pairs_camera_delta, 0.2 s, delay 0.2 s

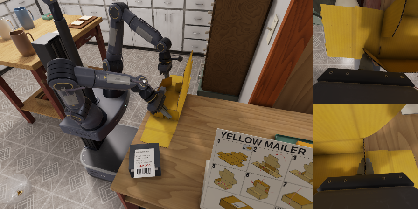R 62 54 910, 65 66 38, -30 68 -67, 3. L 65 -141 1112, 12 81 57, -32 58 -75, 0. Base. Camera 710, -5 -71 -70

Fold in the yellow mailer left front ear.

R: position x=+0 y=+1 z=+2 rotation rx=+0.1 ry=-0.3 rz=-0.5 grip=-2 | L: position x=+16 y=+38 z=-35 rotation rx=-0.8 ry=+2.7 rz=+7.1 | base forward=+0 left=+0 turn_left=+0.0
